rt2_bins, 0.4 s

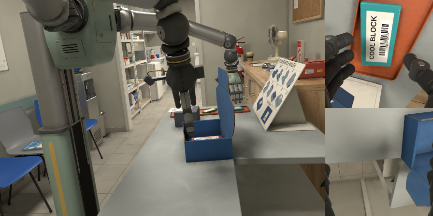R 456 -336 204, 5 27 -96, -13 96 26, 126, tips 0 -75 145, 23 73 147, 0 74 146, -23 74 147. L 637 446 69, 0 1 -100, -27 96 1, 64, tips 0 41 145, 23 -40 147, 0 -40 147, -23 -40 147. Base. Camera 523 -1057 393, -18 96 -22, 98 16 -10

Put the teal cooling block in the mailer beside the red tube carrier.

0 128 128 128 128 128 128 0 128 128 128 128 128 128 128 128 128 128 128 128 134 130 98 128 128 130 124 128 128 128 128 128 128 128 128 128 128 128 128 128 128 128
